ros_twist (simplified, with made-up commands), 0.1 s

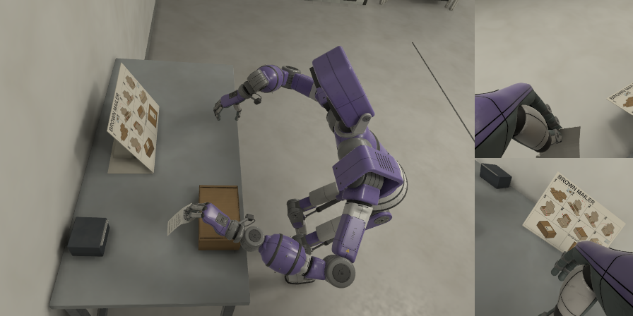R 504 -249 964, 0 0 -100, 100 0 0, 62, tips 15 8 125, 21 85 125, 4 85 125, -13 86 122. L 647 255 1013, 82 -34 -47, -44 17 -88, 0, tips 15 -43 123, 21 -51 125, 6 -52 125, -12 -44 119. Base. Camera 632 872 2054, -11 -63 -77, -99 5 11

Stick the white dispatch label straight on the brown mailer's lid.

right_twist: {linear: {x: 0.009, y: 0.055, z: -0.005}, angular: {x: 0.01, y: 0.04, z: 0.22}}
right_gripper: {position: 0.059}
right_thumb: {thumb_x: 0.000, thumb_y: 0.021, thumb_z: 0.000}
right_index: {index_x: 0.000, index_y: -0.031, index_z: 0.000}
right_middle: {middle_x: 0.000, middle_y: -0.032, middle_z: 0.000}
right_ring: {ring_x: 0.000, ring_y: -0.027, ring_z: 0.000}
left_twist: {linear: {x: -0.018, y: -0.021, z: 0.001}, angular: {x: 0.00, y: 0.00, z: -0.39}}
left_gripper: {position: 0.000}
left_thumb: {thumb_x: 0.000, thumb_y: 0.000, thumb_z: 0.000}
left_index: {index_x: 0.000, index_y: 0.000, index_z: 0.000}
left_middle: {middle_x: 0.000, middle_y: -0.011, middle_z: 0.010}
left_ring: {ring_x: 0.000, ring_y: 0.000, ring_z: 0.000}
cmd_vel: {linear: {x: 0.000, y: 0.000}, angular: {z: 0.00}}
